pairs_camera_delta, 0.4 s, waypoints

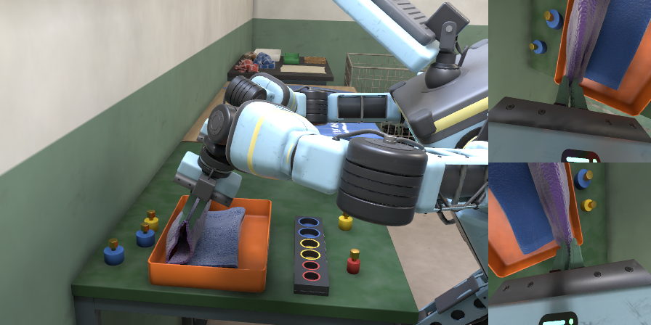R -88 32 1130, -44 86 26, -89 -44 -7, 5. L -106 108 919, -42 82 40, 90 43 7, 6. Base. Camera 530, 2 -94 -33

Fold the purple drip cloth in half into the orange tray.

R: position x=+21 y=+19 z=+5 grip=+1 | L: position x=+20 y=+19 z=+5 grip=+1 | base forward=+0 left=+0 turn_left=+0.0
